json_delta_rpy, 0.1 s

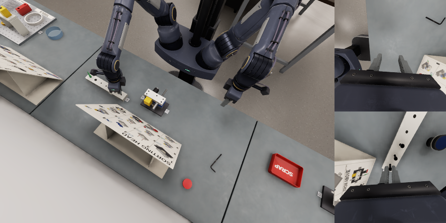R 575 -172 918, 0 0 -100, -87 -50 0, 8. L 403 319 1057, 0 0 -100, 100 0 0, 48. Base. Camera 838 204 1648, -37 -13 -92, -50 86 9

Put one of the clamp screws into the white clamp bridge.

{"right": {"position": {"x": 0.1, "y": 0.2, "z": 3.5}, "grip": 0.00}, "left": {"grip": 0.43}}
